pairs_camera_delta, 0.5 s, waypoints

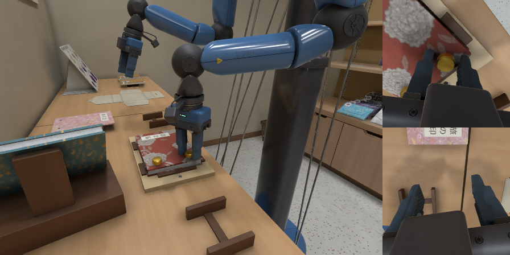R -250 -212 799, -29 91 28, -58 -40 71, 66. L -5 62 545, 0 91 41, 83 22 -51, 34. Base. Camera 323, 0 -92 -40

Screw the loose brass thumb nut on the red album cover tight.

R: position x=+1 y=+0 z=+0 | L: position x=+0 y=+0 z=+0 rotation rx=+0.1 ry=-60.7 rz=-26.6 | base forward=+0 left=+0 turn_left=+0.0
